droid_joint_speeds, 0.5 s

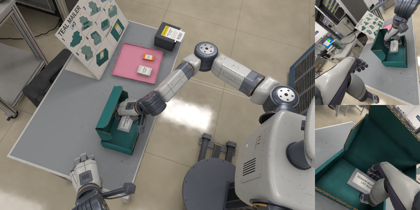R joints 81 28 -83 98 48 -80 69, 613 -58 69, 0 0 -100, 100 3 0, 52, tips 15 14 124, 21 81 126, 4 81 126, -12 81 121, -28 78 109. L joints 80 49 -54 90 90 -76 -10, 613 213 224, 7 -8 -99, -66 74 -11, 86, tips 15 4 124, 21 -98 125, 4 -97 125, -12 -98 121, -28 -98 106. Torso joints 588. Base. Camera 435 288 994, 7 -44 -89, -95 -30 7

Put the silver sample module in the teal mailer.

[-0.11, -0.01, -0.11, -0.04, -0.13, 0.13, 0.07, 0.61, 0.000, 0.000, 0.000, 0.000, 0.000, 0.000, 0.000, 0.000, 0.000, 0.000, 0.000, 0.000, 0.000, 0.000, 0.000, 0.01, 0.00, 0.00, 0.00, 0.00, -0.01, 0.00, 0.11, 0.000, 0.000, 0.000, 0.000, 0.000, 0.000, 0.000, 0.000, 0.000, 0.000, 0.000, 0.000, 0.000, 0.000, 0.000, -0.003, 0.000, 0.000, 0.000]
